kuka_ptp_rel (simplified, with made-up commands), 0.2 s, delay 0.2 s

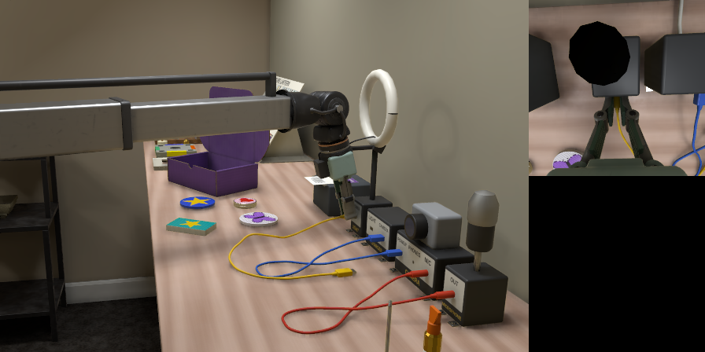R joints -17 90 275 290 -4 -76 18, 1087 301 53, 25 0 -97, 0 -100 0, 10. Torso joints 574. Base. Camera 656 -771 408, 22 95 -24, 98 -22 1

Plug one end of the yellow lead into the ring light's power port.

PTP_REL {A1 0.05, A2 0.02, A3 0.4, A4 0.3, A5 0.39, A6 -0.23, A7 -0.12}
GRIP(0.0)
